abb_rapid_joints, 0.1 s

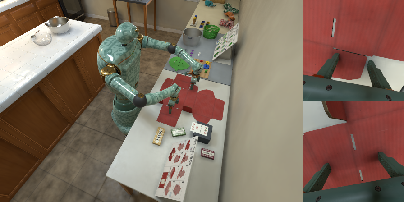R joints 98 27 -102 86 115 -92 87, 541 -127 15, 1 0 -100, 0 100 0, 109. L joints 93 17 -93 48 119 -96 60, 645 174 14, 0 -4 -100, 0 100 -4, 65. Torso joints 268. Base. Camera 666 -879 1030, -24 58 -78, 93 37 -1
T_ROB_R: MoveAbsJ [97.7,26.7,-101.6,86.2,115.3,-91.7,87.1], vmax, fine, tool0;
T_ROB_R: g_MoveTo 109.3;
T_ROB_L: MoveAbsJ [93.0,17.2,-93.1,48.3,119.1,-95.9,60.0], vmax, fine, tool0;
T_ROB_L: g_MoveTo 65.5;
Set_torso [268.4];
Set_base [0.0,0.0,0.0];

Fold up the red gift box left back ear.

T_ROB_R: MoveAbsJ [96.4,26.3,-101.9,85.3,114.1,-90.7,86.5], vmax, fine, tool0;
T_ROB_R: g_MoveTo 109.5;
T_ROB_L: MoveAbsJ [92.6,16.4,-92.6,47.1,119.5,-95.4,59.3], vmax, fine, tool0;
T_ROB_L: g_MoveTo 64.7;
Set_torso [267.1];
